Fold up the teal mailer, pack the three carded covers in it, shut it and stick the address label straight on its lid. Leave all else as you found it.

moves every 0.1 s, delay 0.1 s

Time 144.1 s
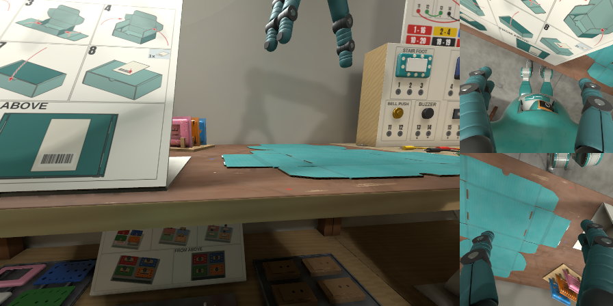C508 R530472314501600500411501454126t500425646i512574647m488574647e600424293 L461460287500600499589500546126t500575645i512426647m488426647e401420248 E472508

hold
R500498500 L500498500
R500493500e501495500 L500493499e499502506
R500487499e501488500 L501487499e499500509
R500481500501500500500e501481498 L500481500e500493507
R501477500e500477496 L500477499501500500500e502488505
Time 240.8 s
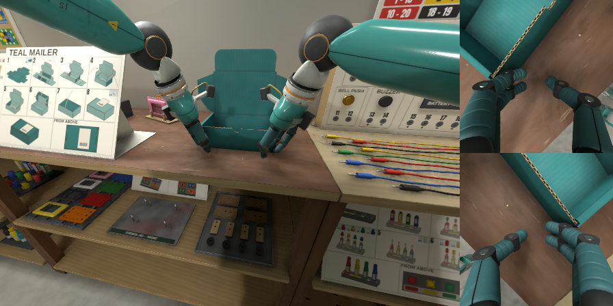C529 R522548346483592536572486568027t500477646i512521647m488521646e585506270 L481549353529591528545513411028t500523645i512478647m488478647e416466286 E503529

R503500518 L503500518
R502500509 L501500510
hold
hold
hold
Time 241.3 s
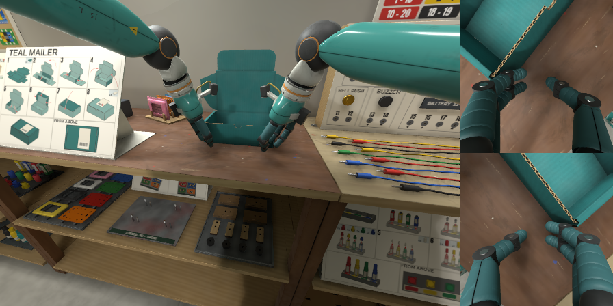C529 R523548352483591537572486567027t500477646i512521647m488521646e580504273 L482549360529591529545514412028t500523645i512478647m488478647e422470288 E503529

hold
hold
R498492490 L499492490
R499484480 L496484479
R514477473498501498500 L488475473499496501500
R531475471496501497500 L482473470496492501500e476465489
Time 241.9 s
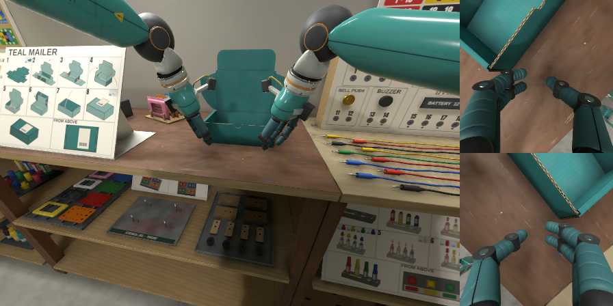C529 R523544347484591537573486567027t500477646i512521647m488521646e583504272 L480545354528591529545514412028t500523645i512478647m488478647e418466287 E503529

R540473471495502497500 L480472470495490501500
R542475471495502497500e536485486 L479473469495489501500
R542476470494502496500 L479475469496489501500
R541475470494502496500 L479474470496489501500
R541477471495502497500 L479476470496489501500
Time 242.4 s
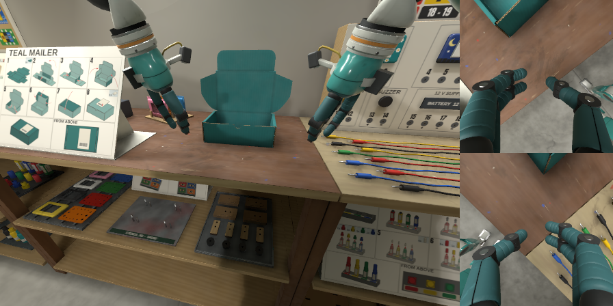C529 R545530331492595530574486565027t500477646i512521647m488521646e601498265 L469530337521594528561509421028t500523645i512478647m488478647e404448279 E503529

R542478471495502497500 L479476470496489501500
R542479471495502496500e529481479 L479477470496490502500
R541480471495502496500e531471476 L479478470496490502500
R542480471495502496500e530470473 L479480470496489502500
R541481471495502497500e526473472 L479480470497489502500
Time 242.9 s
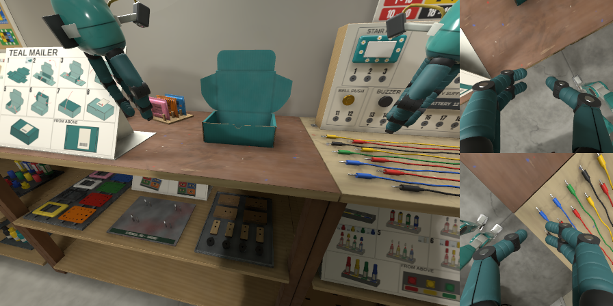C529 R568519315499597522576486564027t500477646i512521647m488521646e618488253 L458518321513596525575507435028t500523645i512478647m488478647e393438268 E503529

R541483471495502497500e525469468 L479482470497489501500
R542483471495503496500e523467466 L479482470497489501500
R541484471495503496500 L479482470497489502500
R540487471495502496500 L479484470497489502500e485492475
R541486471495502496500 L480484471498489502500
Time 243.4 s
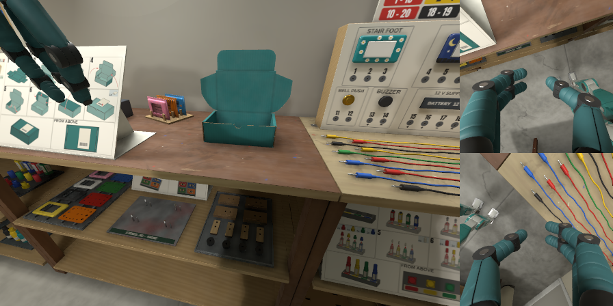C529 R591511299507599514578486561027t500477646i512521647m488521646e631472235 L446508304506597523587506452028t500523645i512478647m488478647e382432254 E503529

R539487472496502496500 L481486472498489502500
R523494483 L488493482
R508497494 L495498494499498501500
R501500501499500500500
hold
